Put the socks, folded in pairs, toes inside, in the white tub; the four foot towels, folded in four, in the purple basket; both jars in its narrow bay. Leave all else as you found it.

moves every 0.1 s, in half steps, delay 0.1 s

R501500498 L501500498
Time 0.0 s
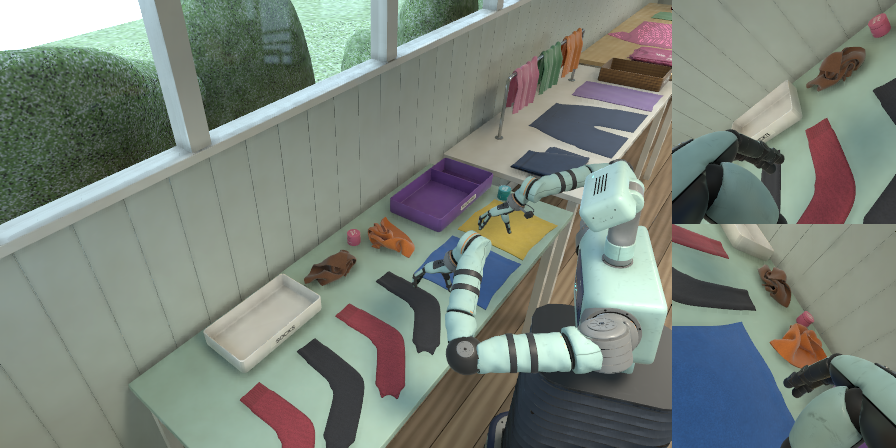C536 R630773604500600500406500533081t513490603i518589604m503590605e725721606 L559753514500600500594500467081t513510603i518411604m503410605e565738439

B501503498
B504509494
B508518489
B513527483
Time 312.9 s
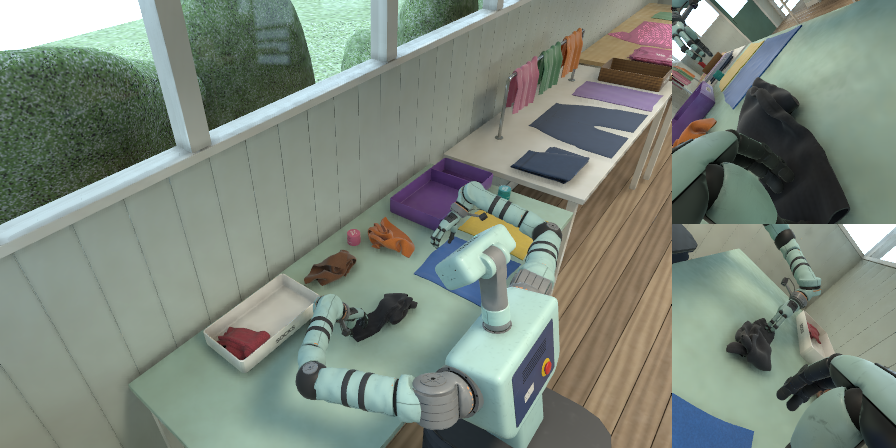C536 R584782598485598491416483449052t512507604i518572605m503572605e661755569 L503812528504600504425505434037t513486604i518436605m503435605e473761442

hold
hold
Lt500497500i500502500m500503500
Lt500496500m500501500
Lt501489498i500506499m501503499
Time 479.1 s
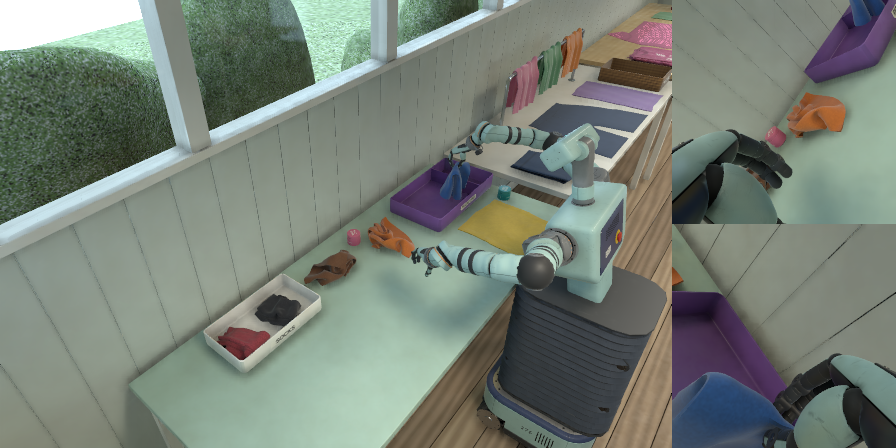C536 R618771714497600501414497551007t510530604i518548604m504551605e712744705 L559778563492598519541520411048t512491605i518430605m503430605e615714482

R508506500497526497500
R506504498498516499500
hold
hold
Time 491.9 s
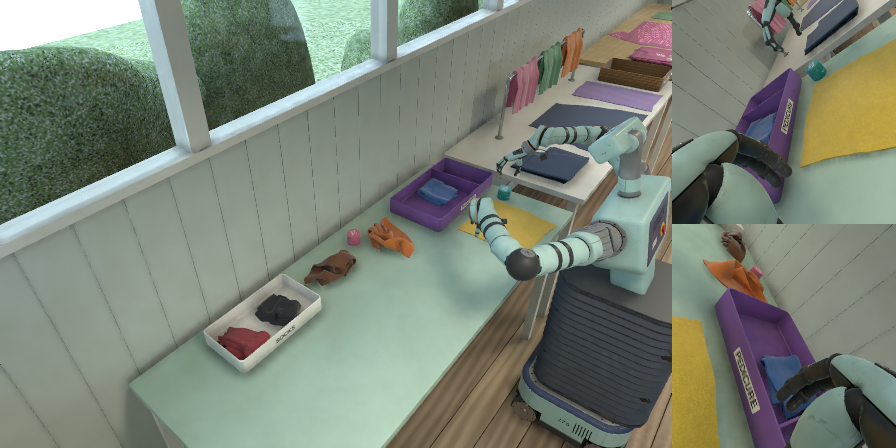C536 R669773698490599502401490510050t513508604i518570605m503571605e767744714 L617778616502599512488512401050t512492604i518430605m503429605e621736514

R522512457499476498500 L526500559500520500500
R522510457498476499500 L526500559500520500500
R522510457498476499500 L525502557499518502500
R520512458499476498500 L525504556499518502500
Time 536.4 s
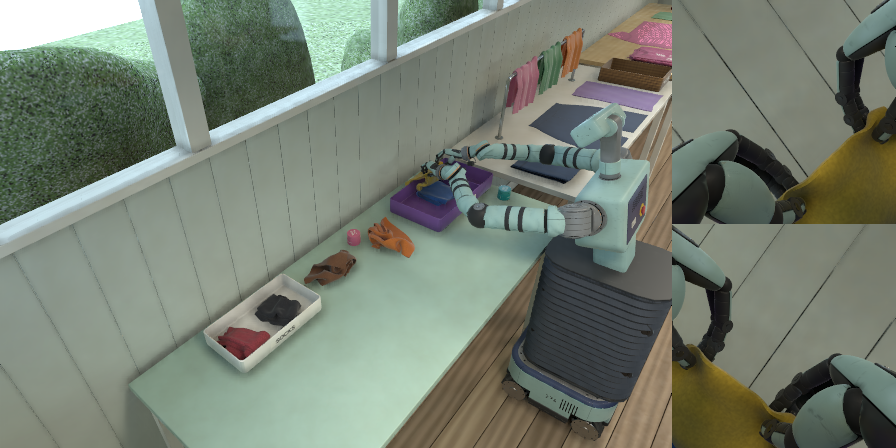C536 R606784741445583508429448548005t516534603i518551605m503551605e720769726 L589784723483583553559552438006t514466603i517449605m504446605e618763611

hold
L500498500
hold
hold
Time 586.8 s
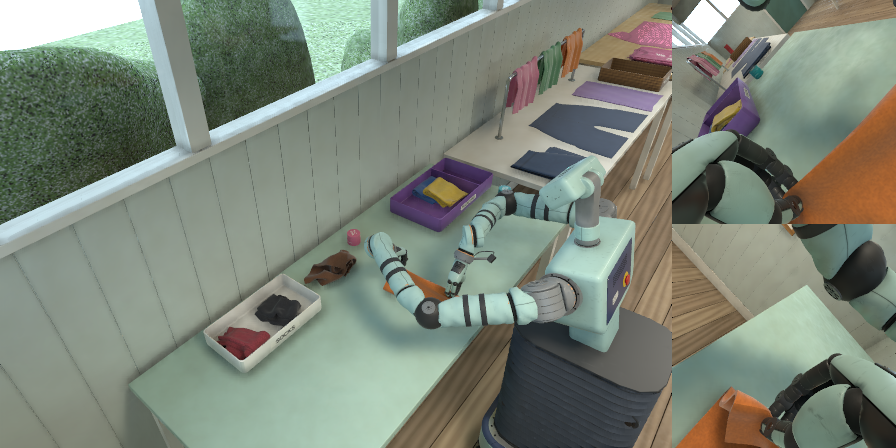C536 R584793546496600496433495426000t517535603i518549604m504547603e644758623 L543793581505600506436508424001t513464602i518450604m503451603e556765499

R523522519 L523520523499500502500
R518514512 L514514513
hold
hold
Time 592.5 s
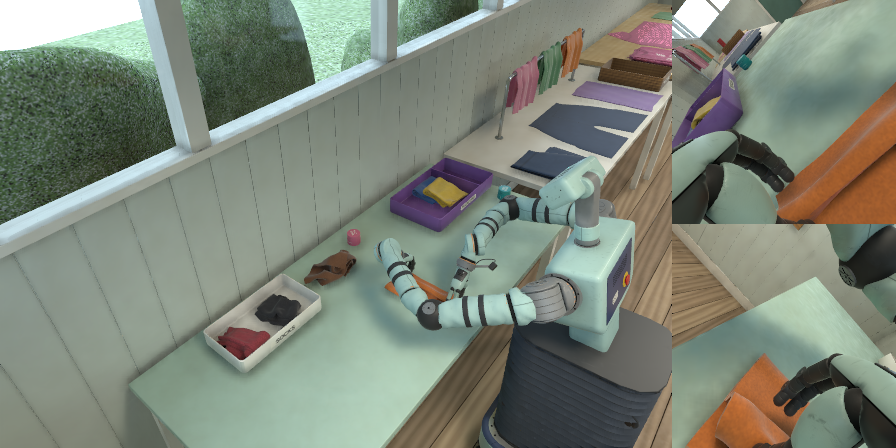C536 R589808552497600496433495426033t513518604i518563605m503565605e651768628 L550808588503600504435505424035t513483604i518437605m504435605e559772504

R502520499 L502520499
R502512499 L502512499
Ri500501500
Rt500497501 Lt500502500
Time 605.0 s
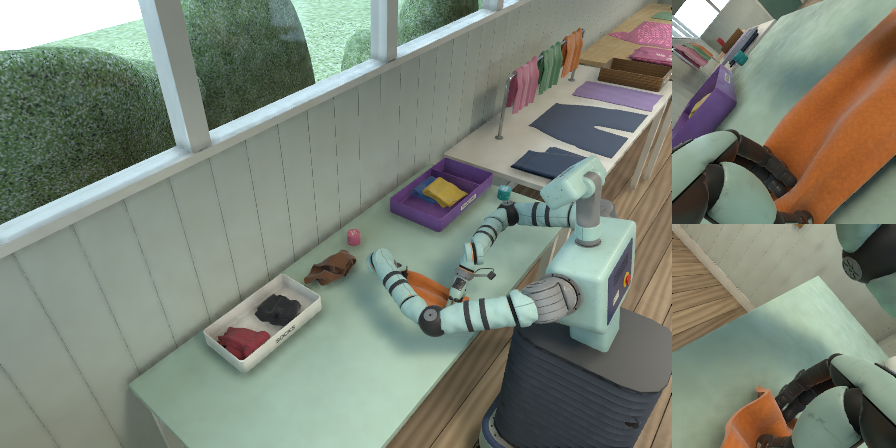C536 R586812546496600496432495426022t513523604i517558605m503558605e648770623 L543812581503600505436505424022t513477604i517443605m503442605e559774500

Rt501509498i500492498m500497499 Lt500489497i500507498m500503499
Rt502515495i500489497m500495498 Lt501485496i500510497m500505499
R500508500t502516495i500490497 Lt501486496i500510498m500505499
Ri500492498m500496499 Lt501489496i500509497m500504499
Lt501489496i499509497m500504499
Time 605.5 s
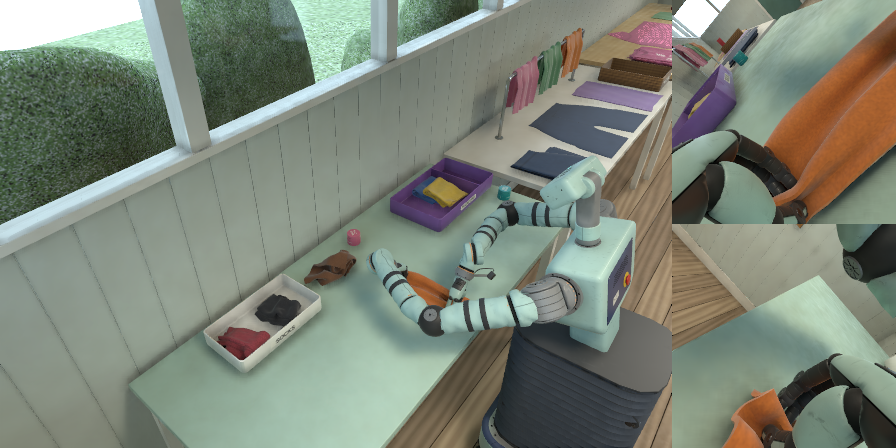C536 R586812546496600496432495426008t514532602i518552603m503554603e648770623 L543812581503600505435506424010t514469602i518446604m504445604e559775500

Rt501509497i500493498 Li499510497m500504499
Rt501510497i500492498m500497500
Lt501489496m500504499
Rt501511497i499492498
Rt501511496i499491497m500496499
Rt501512496 Li500510497m500504500
Ri500490497m500495499 Lt501489496
hold
Lt501488496i499510497m500504499
Rt501513495i499490497
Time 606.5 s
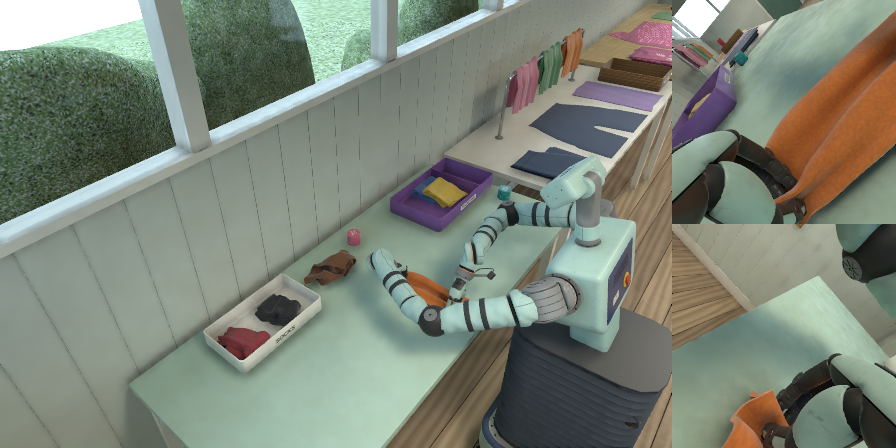C536 R586812546496600496432495426005t514533603i517550605m503551604e648770623 L543812581503600505435506424007t513467602i517448605m503447604e559775500

Li499511497
R502504499 L500506500m500505498
R502490499m501495499 L502492499t501488495
R501474502i500489496 L502476501i500511496
R503464503t501514495 L505462505t501487495i500511496
R507460504m500495498 L507458504
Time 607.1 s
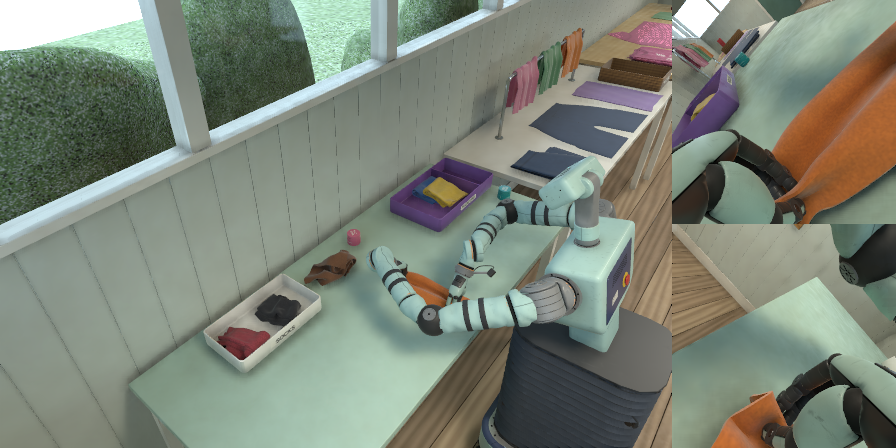C536 R586808547497600496433495426005t513533603i517550605m504551605e647768624 L543809581503600504435505424005t513467602i517449605m503449604e558773499

R510458506 L510458508
R510458508t501515494i499489496 L513458511m501504499
R512458513m500494498 L514458515
R517458518 L517458518
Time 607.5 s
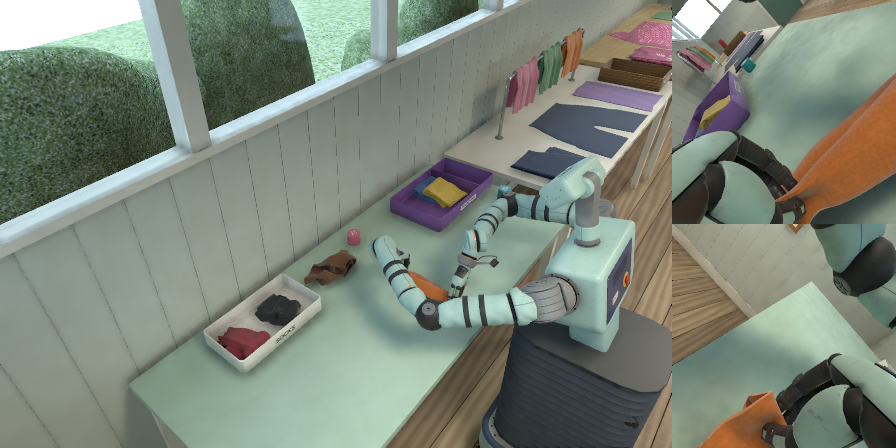C536 R588799548496600496432495426005t513533603i517550605m503551605e647762626 L545799583503600504435505424005t513466602i517449605m504449604e557769500

R520458522 L522456521m500504499
R523458523i500488496 L523458525
R523460523 L523460525
R523462523 L523462523t501487495i500511496
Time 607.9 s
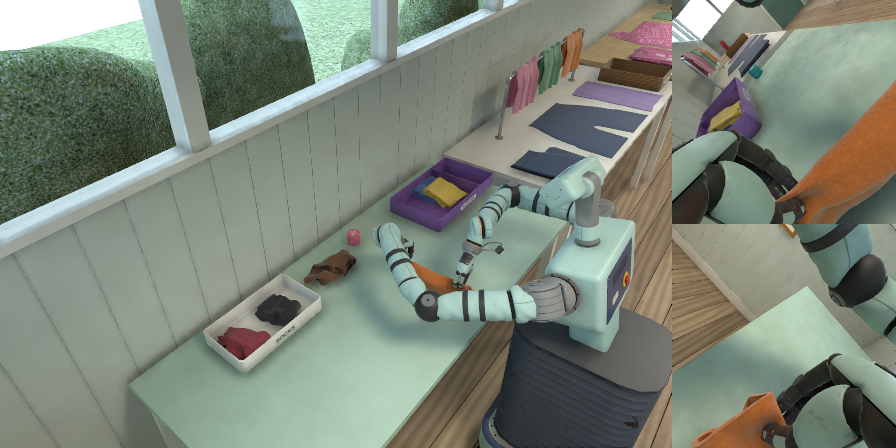C536 R592789553496600496433494426004t513533603i517549605m503550605e650755631 L550789589503600504435505424005t513466603i517449605m504450604e556764504

R523464523 L523464523
R523466523t502516494 L525464524
R523466525 L526466526m500504498
R526466526e524486523 L526466528
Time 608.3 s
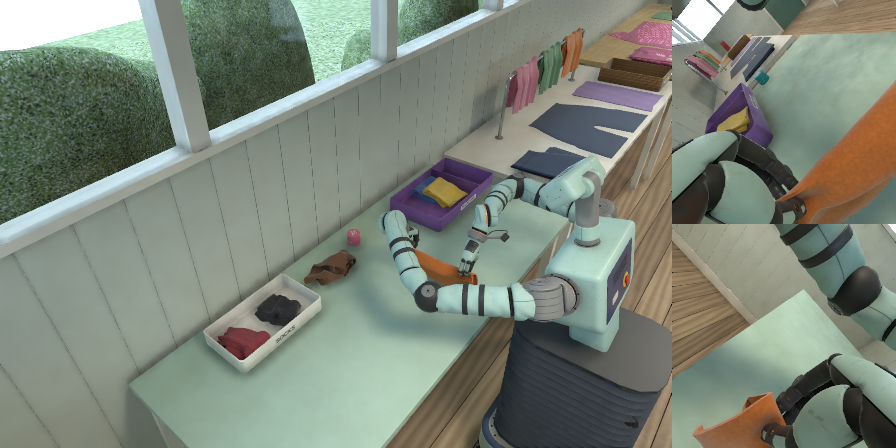C536 R597781559496600496432495426004t513533603i517549605m503550605e655749636 L555781594503600504435505424005t514466603i518449605m504449604e557759509

R526470528i500488495m501494497 L526468528e505474528
R524472527 L526472526
R516482514 L517482516
L507496504
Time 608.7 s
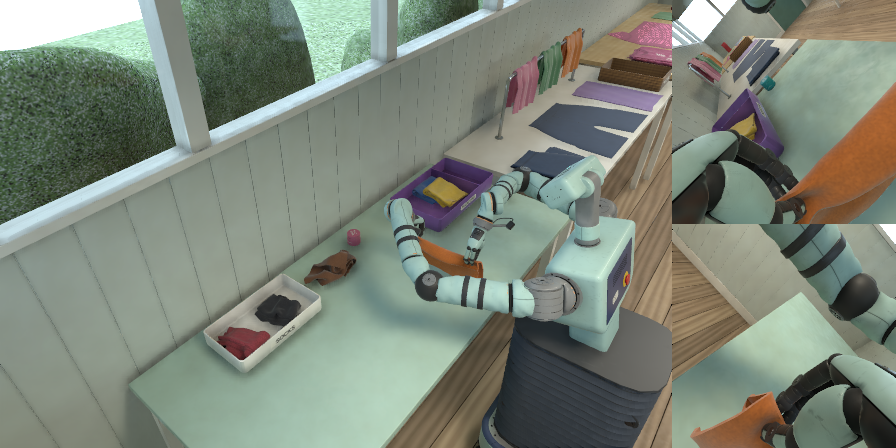C536 R602774565496600496432494426004t513533604i517549605m504550605e661745641 L560774600503600504435505424005t514466603i518449605m504450604e558754515

hold
hold
hold
hold
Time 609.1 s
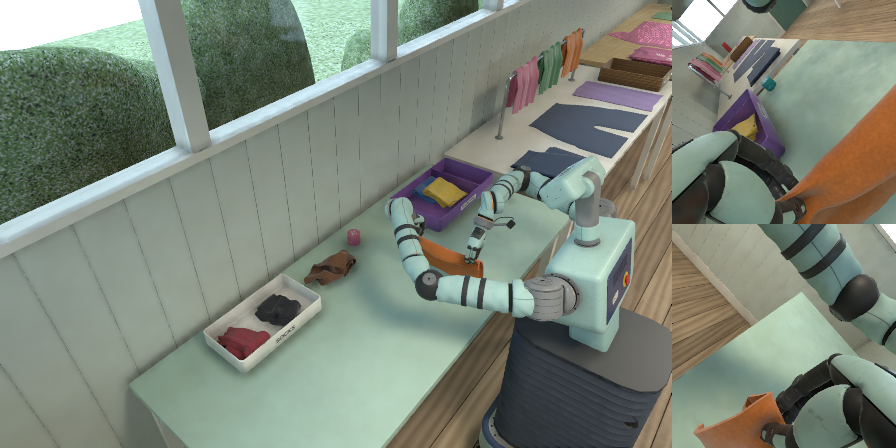C536 R602774565497600496433495426004t513533604i517549605m504550605e662745642 L560774601503600504435505424005t514466603i518449605m504450604e558754516

hold
hold
hold
hold
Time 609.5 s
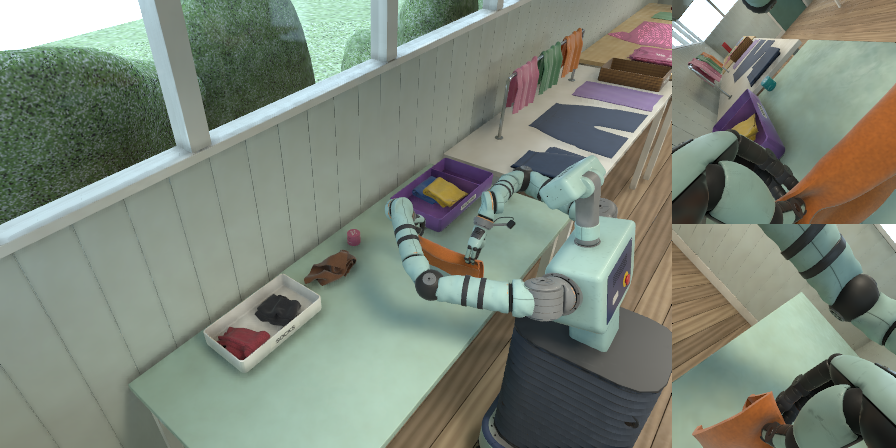C536 R602774565497600496433495426004t513533604i517549605m504550605e662745642 L560774601503600504435505424005t514466603i518449605m504450604e558754516

hold
hold
hold
hold
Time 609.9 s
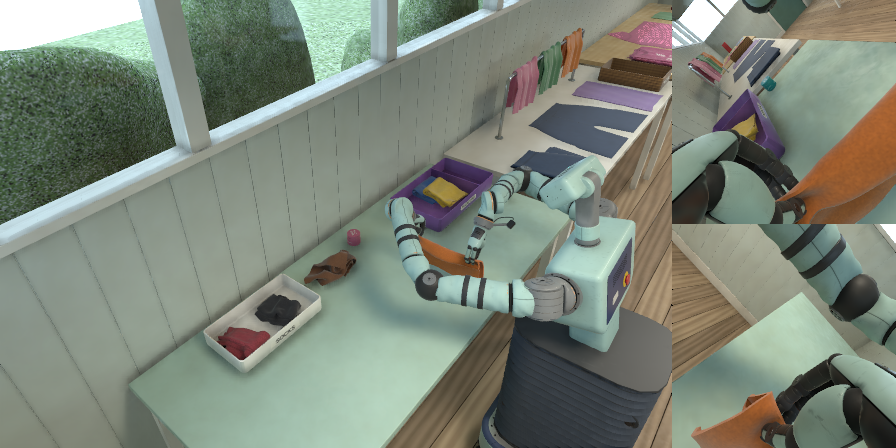C536 R602774565497600496433495426004t513533604i517549605m504550605e662745642 L560774601503600504435505424005t514466603i518449605m504450604e558754516

hold
hold
hold
hold
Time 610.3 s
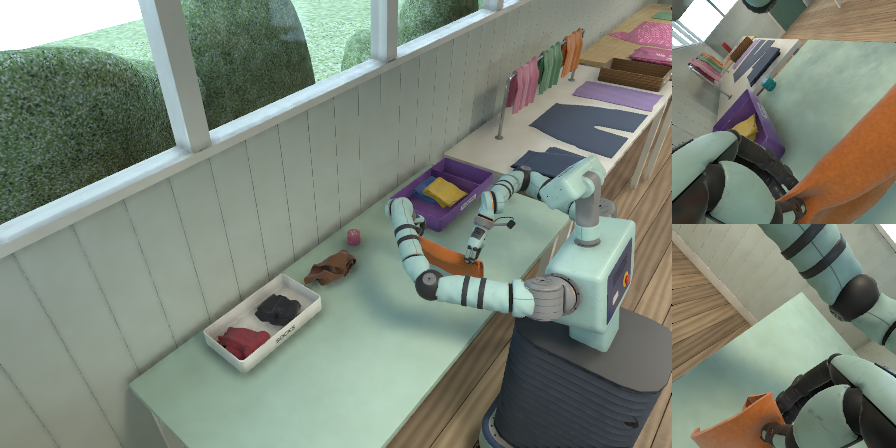C536 R602774565497600496433495426004t513533604i517549605m504550605e662745642 L560774601503600504435505424005t514466603i518449605m504450604e558754516

hold
R502520501 L502520499
R505538503 L504538501
R505540505 L505540505
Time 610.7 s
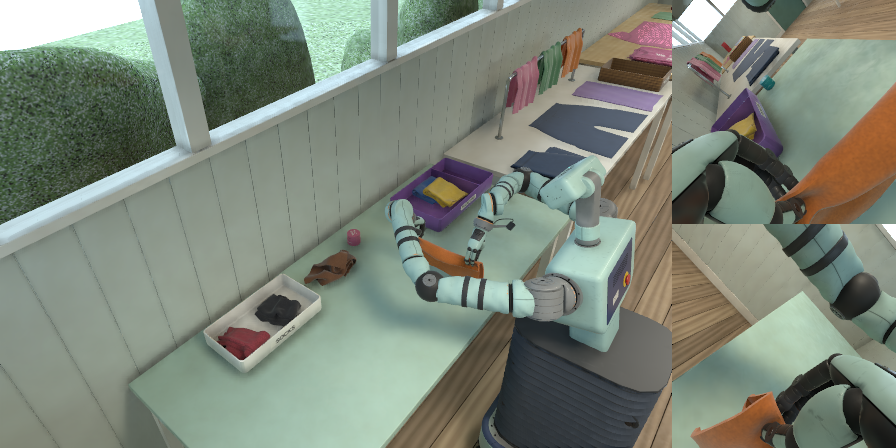C536 R602777565497600496433495426004t513533604i517549605m504550605e662746642 L560777601503600504435505424005t514466603i518449605m504450604e558755515

R508534506 L508534506
R513530509 L513528509
R516524514 L516524514
R518520520 L520520520
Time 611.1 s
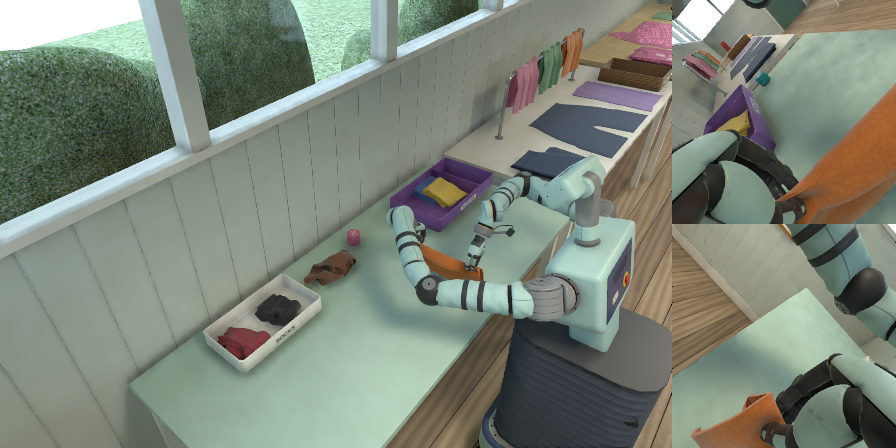C536 R604785567497600496433495426004t513533604i517549605m504550605e664752643 L562785603503600504435505424005t514466603i518449605m504450604e559759516

R520518522 L520516522
R522516521 L520514522
R520512520 L520512522
R520510520 L522512521
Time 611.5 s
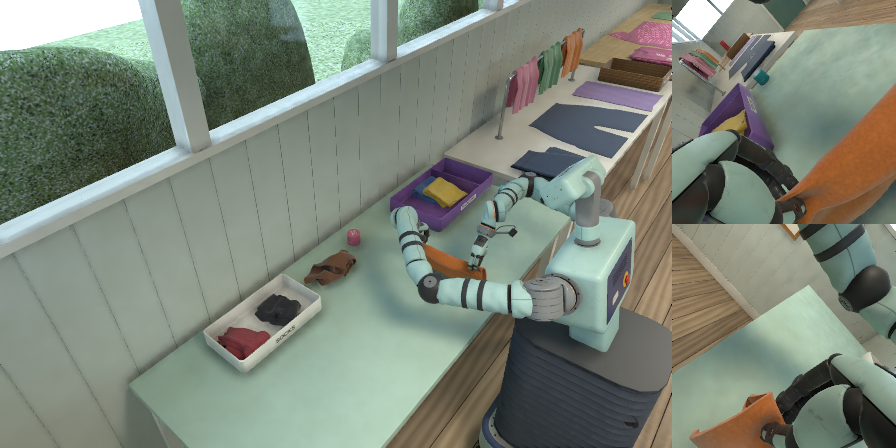C536 R608788572496600496433495426004t513533604i517549605m504550605e671755646 L566788608503600504435505424005t514466603i518449605m504450604e561762520

R520510522 L520510520
R522508521 L522506521
R520506520 L520504520
R513504511 L513502511
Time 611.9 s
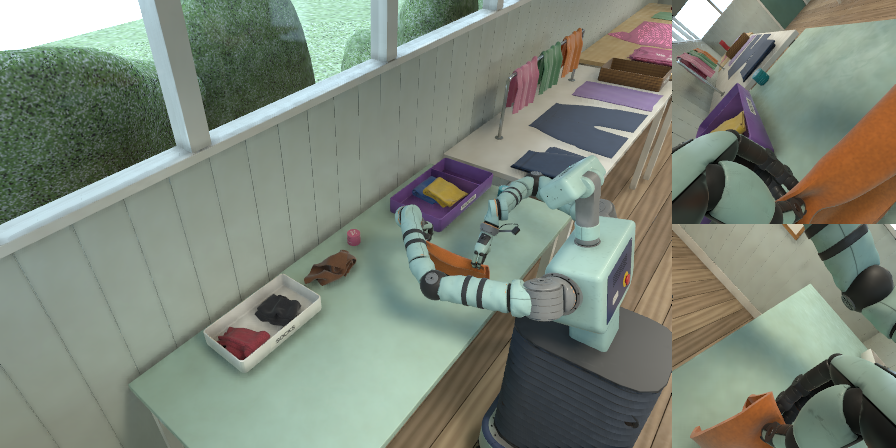C536 R612790577496600496432495426004t513533604i517549605m504550605e677756649 L571790613503600504435505424005t514466603i518449605m504450604e563762524

R505502503 L505500503
hold
hold
hold
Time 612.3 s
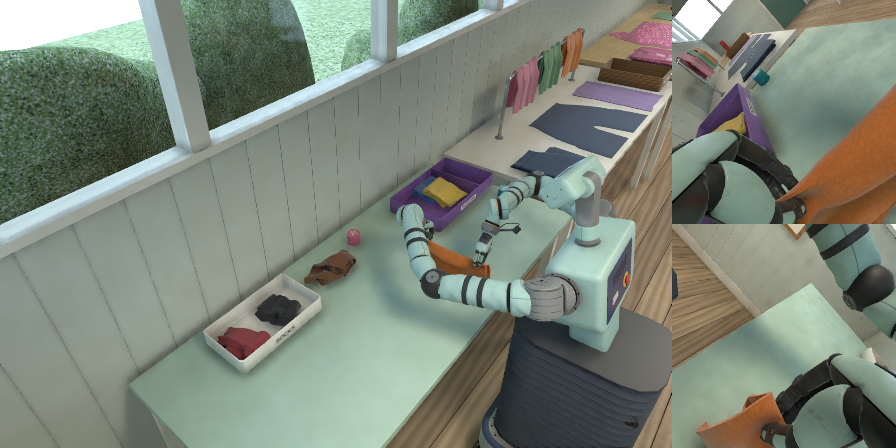C536 R613791578496600496433495426004t513533604i517549605m504550605e680756650 L571791614503600504435505424005t514466603i518449605m504450604e564763526

hold
hold
hold
hold
R508486506 L508486506
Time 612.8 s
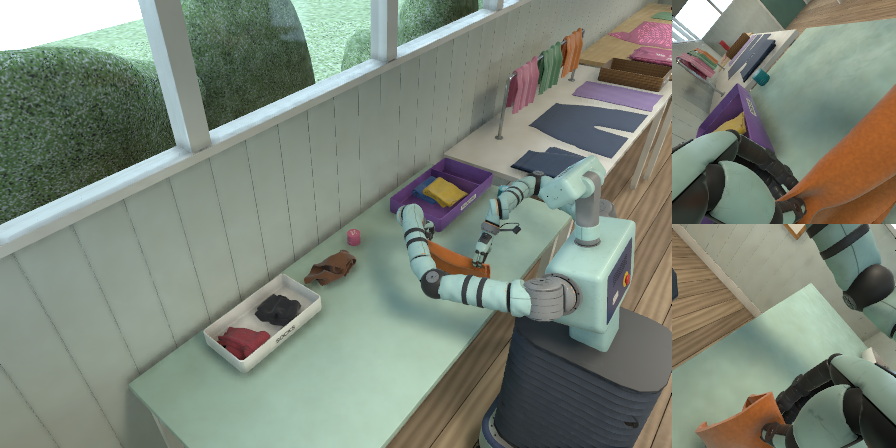C536 R613791578497600496433495426004t513533604i517549605m504550605e679756650 L571791614503600504435505424005t514466603i518449605m504450604e564763526

R516472514 L514472515
R516470512 L516472512
R508476506 L510476506
R499480498 L499480498
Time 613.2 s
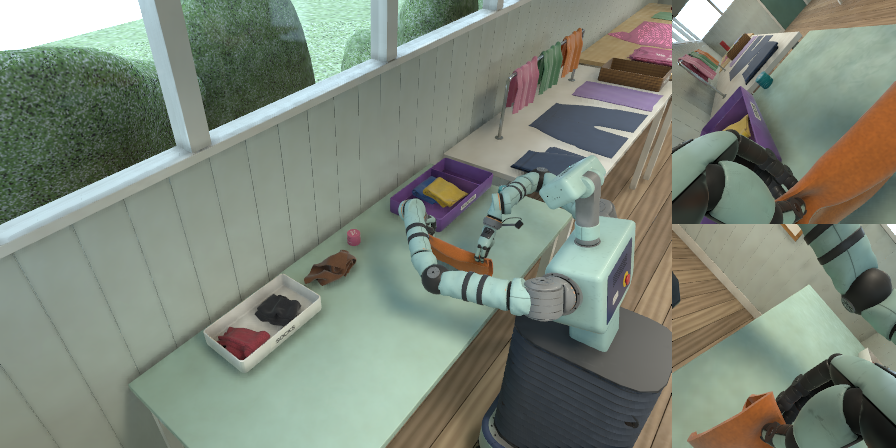C536 R615787581496600496432495426004t513533604i517549605m504550605e682753652 L573787616503600504435505424005t514466603i518449605m504450604e565760528

R494486491 L494484491
R492498486 L490498486
R489512482 L489512482
R484522477 L484520477
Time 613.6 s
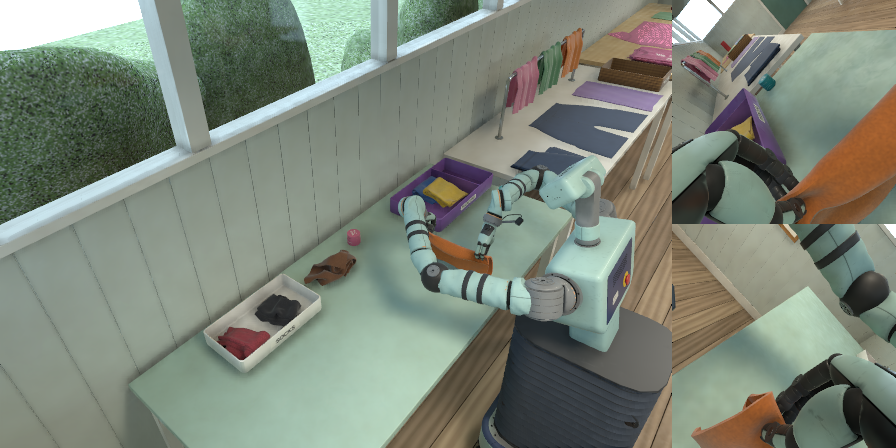C536 R615783580497600496433495426004t513533604i517549605m504550605e680751651 L573783616503600504436505424005t514466603i518449605m504450604e564758528

R479526475 L478526473
R475526467 L475526469
R472524464 L472524464
R471522462 L469522461
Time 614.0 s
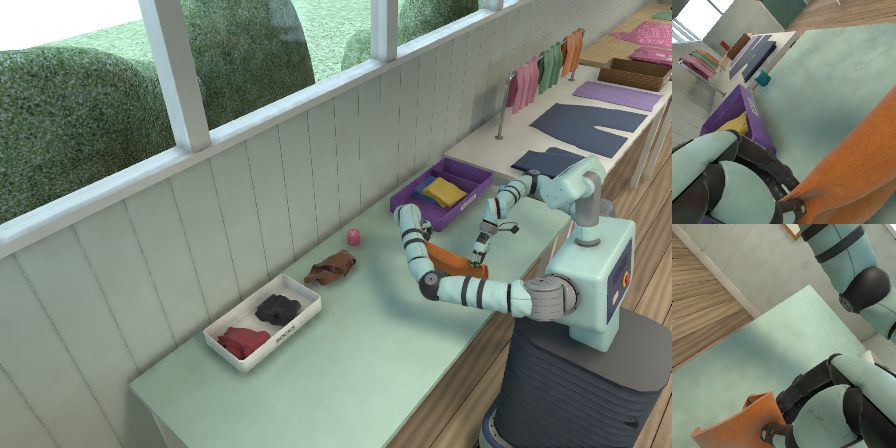C536 R610788575497600496433495426004t513533604i517549605m504550605e673754648 L569788611503600504435505424004t514466603i518449605m504450604e562762522

R469522461 L469522461
R469522461 L471522462
R472522464 L472522464
R475522467e468528473 L475524467
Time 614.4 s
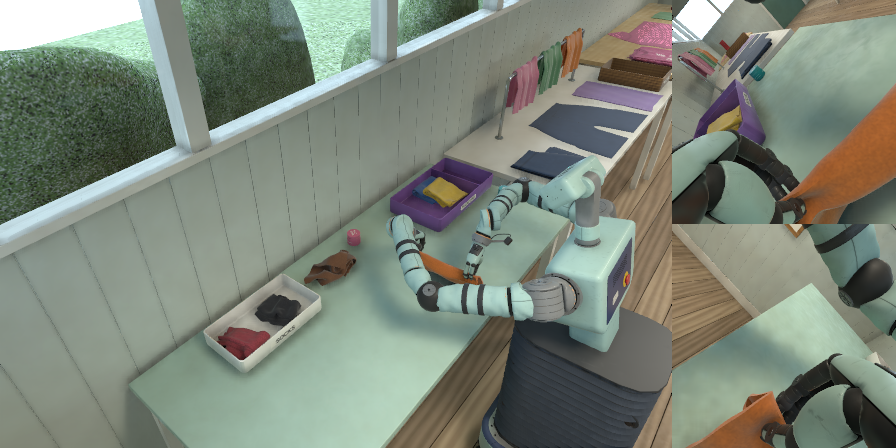C536 R602794566497600496433495426004t513533604i517549605m504550605e664758642 L561794601503600504435505424004t514466603i518449605m504450604e559765514

R477524467e472528472 L475524469
R477524469 L475522469
R478522471 L477522469
R478524471 L478526471
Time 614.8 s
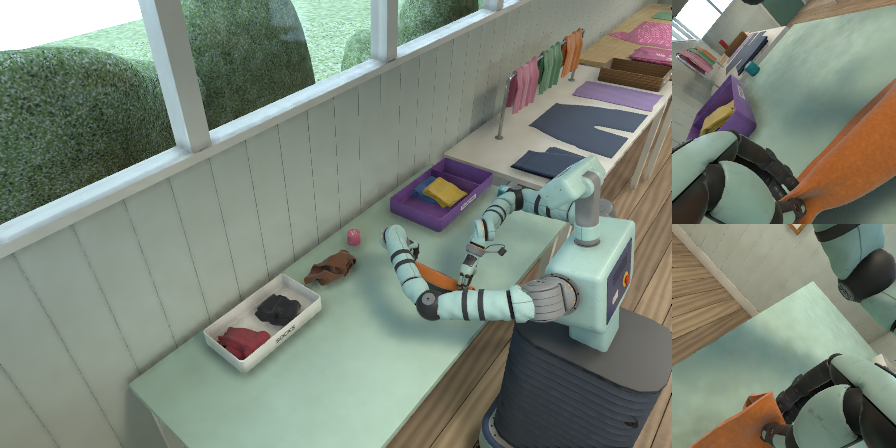C536 R596799558497600496433495426004t513533604i517549605m504550605e657763635 L554799594503600504435506424005t514466603i518449605m504450604e558768508

R478524473 L478524473
R479524475 L478524473
R481522474 L479522475
R481520474 L481520476
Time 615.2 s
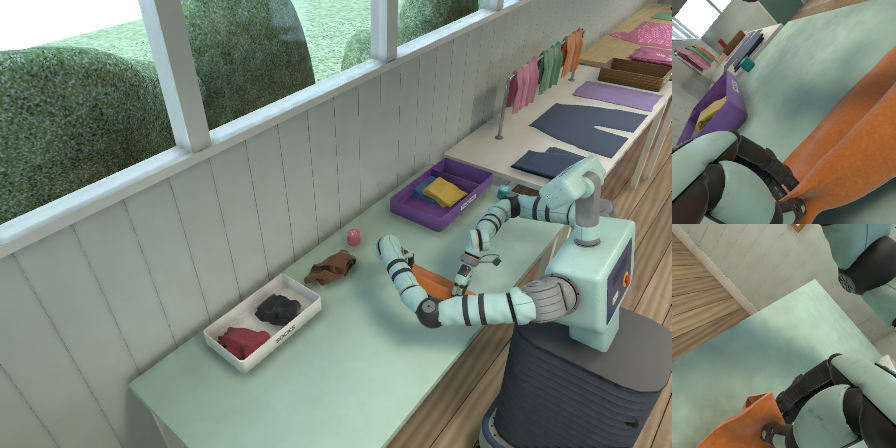C536 R591804552497600496433495426004t513533604i517549605m504550605e652766629 L549804588503600504435505424004t514466603i518449605m504450604e558771504

R483520475 L483520475
R484518477 L484518477
R484514479 L484514479
R487512481 L487512481
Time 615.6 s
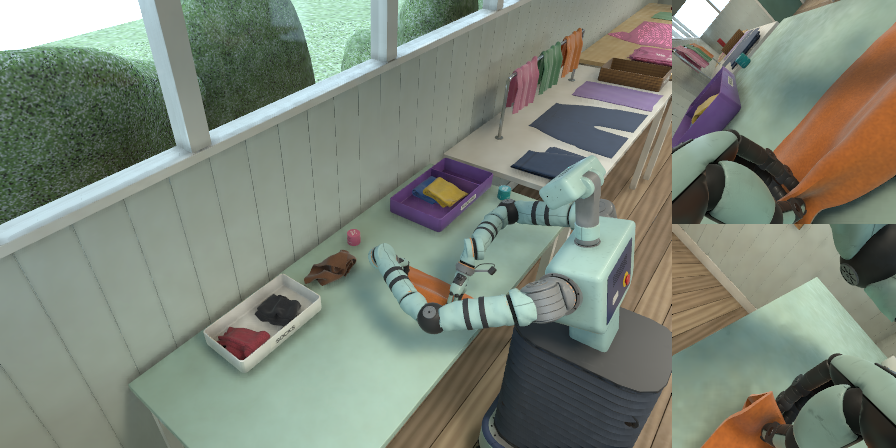C536 R587809547497600496433495426004t513533604i517549605m504550605e648769624 L545809582503600504435505424004t514466603i518449605m504450604e558773500

R490512484 L489512482
R496508491 L493508489
R499504496
hold
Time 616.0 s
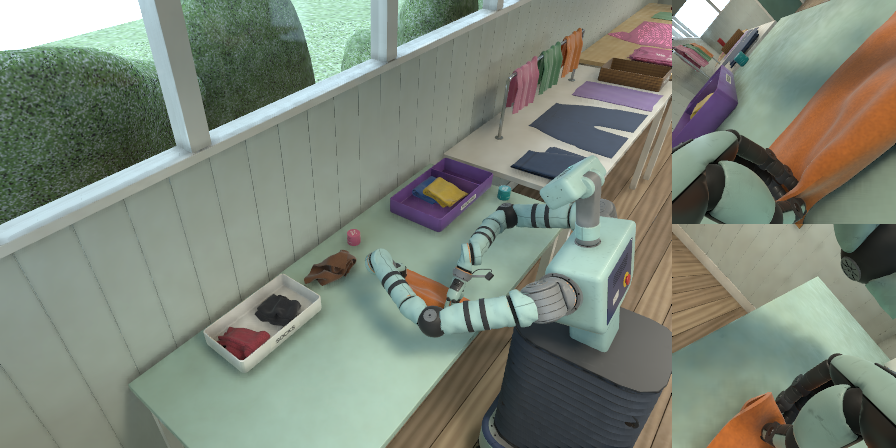C536 R584811544497600496433495426004t513533604i517549605m504550605e646770620 L542811579503600505435506424005t514466603i518449605m504449604e558773498

hold
R505504503 L503504503
R508504508 L506504507
R508504508 L508504508i499511496
R506504507 L508504508
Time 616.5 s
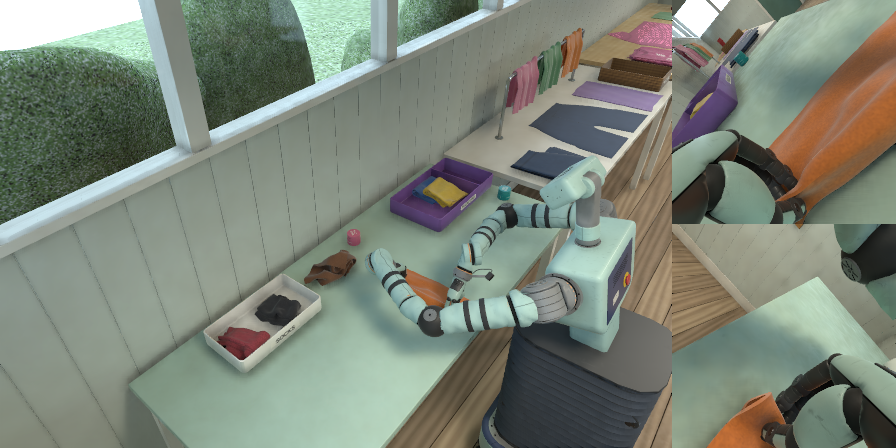C536 R584811544496600496433495426004t513533604i517550605m504550605e646771621 L542811580503600504435506424004t514466603i518449605m504450604e558773499

R505504505
R505506503 L505504503m500504499
Rt501510496i500491497m500496498 Lt500492497i499508497m500502499
Rt500500499i500498499m500500499 L503504503t499501500i499502499m500499500
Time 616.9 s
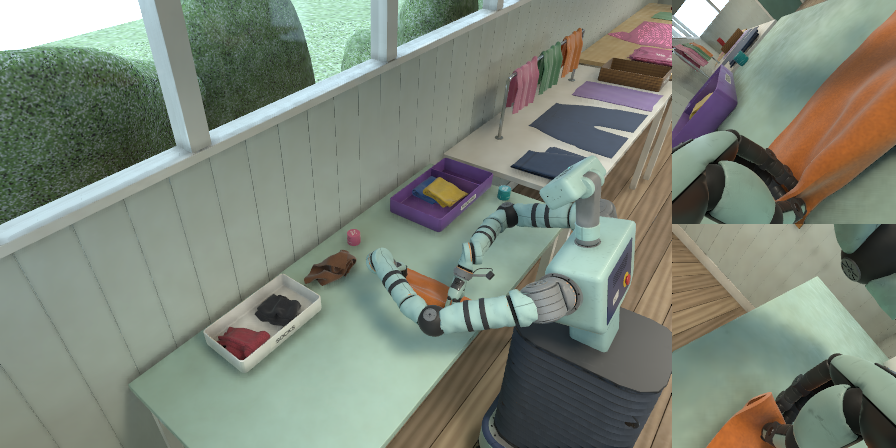C536 R585811545496600496433495426004t513533604i517550605m504550605e647771622 L543811581503600504435505424004t514466603i518449605m504450604e558774499

R504504501t499493501i500503500m500503500 Lt499507501i500498500m500497501
Rt499492501i500504500 Lt499508502i500497501
Rt499493501m500503501 Lt499507502m500497502
R502502501t500492501i501504500m499503501 L504502501t499508501i500495501m500495501
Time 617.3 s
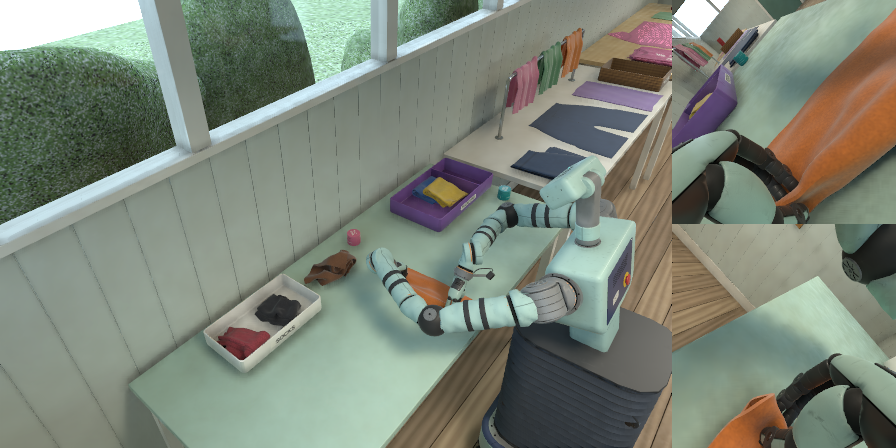C536 R585811545496600496433495426011t513529604i517552605m504552605e647771622 L543811581503600504435505424011t513472604i518448605m504448604e558774500

R502502501t500489500i501506500m500506500 Lt500508500i500492500m500491501
Rt500489500i500505500m500505500 Lt500505500i499491500m500490501
Rt500491500 Lt500502500i499492500m500492501
Lm500495500
